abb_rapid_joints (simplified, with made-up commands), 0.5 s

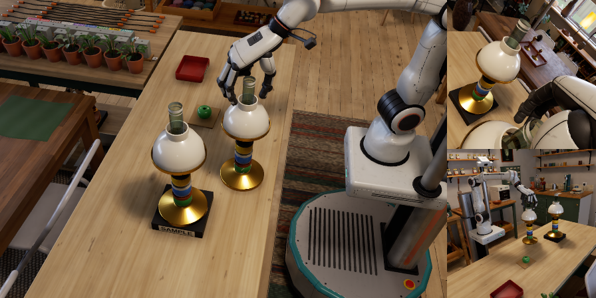R joints -19 -10 100 -14 63 -22, 543 194 342, -1 -1 -100, 92 38 -2, 64, tips 22 24 177, 34 109 178, 8 109 178, -14 57 93, -30 56 84. Torso joints 439. Base. Camera 459 1119 1052, 11 -70 -71, -98 -18 2
MoveAbsJ [-18.6,-9.6,99.9,-14.2,62.7,-21.6], v10, fine, tool0;
g_MoveTo 64.1;
Set_thumb [21.6,23.7,176.7];
Set_index [33.7,109.2,178.1];
Set_middle [8.5,109.0,178.0];
Set_ring [-14.2,57.0,93.3];
Set_little [-30.2,55.5,84.0];
Set_torso [438.6];
Set_base [0.0,0.0,0.0];

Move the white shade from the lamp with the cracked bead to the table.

MoveAbsJ [-18.6,-10.0,103.4,-12.9,58.8,-20.5], v50, fine, tool0;
g_MoveTo 53.3;
Set_thumb [21.7,26.1,176.3];
Set_index [33.7,101.7,177.6];
Set_middle [8.5,101.6,177.5];
Set_ring [-14.2,57.3,93.4];
Set_little [-30.3,55.1,84.8];
